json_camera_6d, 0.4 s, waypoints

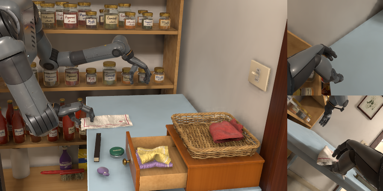R -256 112 1384, 59 69 43, 77 -64 -2, 28, tips 17 25 124, 25 69 125, 6 70 125, -14 68 121. L -22 -74 1588, -4 94 35, -96 6 -28, 62, tips 17 -7 123, 27 -86 124, 6 -86 125, -16 -86 121. Base. Camera 630, 4 -93 -36
{"right": {"position": [-0.256, 0.112, 1.384], "rotation": [-0.260, -0.342, 0.903, 0.767, -0.642, -0.023], "gripper": 0.028, "thumb": [0.017, 0.025, 0.124], "index": [0.025, 0.069, 0.125], "middle": [0.006, 0.070, 0.125], "ring": [-0.014, 0.068, 0.121]}, "left": {"position": [-0.022, -0.074, 1.588], "rotation": [0.280, 0.347, -0.895, -0.959, 0.061, -0.277], "gripper": 0.062, "thumb": [0.017, -0.007, 0.123], "index": [0.027, -0.086, 0.124], "middle": [0.006, -0.086, 0.125], "ring": [-0.016, -0.086, 0.121]}, "base": [0.000, 0.000, 0.000]}

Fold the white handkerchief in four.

{"right": {"position": [-0.256, 0.107, 1.382], "rotation": [-0.263, -0.341, 0.902, 0.789, -0.615, -0.002], "gripper": 0.017, "thumb": [0.017, 0.030, 0.124], "index": [0.025, 0.063, 0.125], "middle": [0.006, 0.064, 0.125], "ring": [-0.014, 0.062, 0.121]}, "left": {"position": [-0.022, -0.073, 1.588], "rotation": [0.280, 0.347, -0.895, -0.959, 0.061, -0.277], "gripper": 0.062, "thumb": [0.017, -0.007, 0.123], "index": [0.027, -0.086, 0.124], "middle": [0.006, -0.087, 0.125], "ring": [-0.016, -0.087, 0.121]}, "base": [0.000, 0.000, 0.001]}
